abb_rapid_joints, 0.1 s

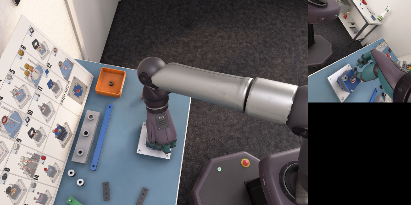R joints 34 34 -7 77 30 95 -138, 450 -214 122, 2 -1 -100, -6 100 -1, 17, tips 15 31 125, 23 63 126, 7 62 125, -10 40 66, -21 39 60. Torso joints 609. Base. Camera 584 14 925, -15 -40 -91, -97 24 6
MoveAbsJ [34.2,33.7,-6.7,77.4,29.9,95.5,-138.5], vmax, fine, tool0;
g_MoveTo 16.7;
Set_thumb [15.0,31.0,124.9];
Set_index [23.3,62.9,125.8];
Set_middle [6.5,62.5,125.3];
Set_ring [-10.0,39.8,65.9];
Set_little [-21.3,39.0,59.6];
Set_torso [609.4];
Set_base [0.0,0.0,0.0];

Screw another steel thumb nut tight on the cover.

MoveAbsJ [31.7,39.2,-2.0,69.5,15.2,105.8,-157.8], vmax, fine, tool0;
g_MoveTo 16.6;
Set_thumb [15.0,31.1,124.9];
Set_index [23.3,62.8,125.8];
Set_middle [6.5,62.2,125.3];
Set_ring [-10.1,39.8,65.7];
Set_little [-21.1,38.9,59.7];
Set_base [-0.1,0.1,0.0];
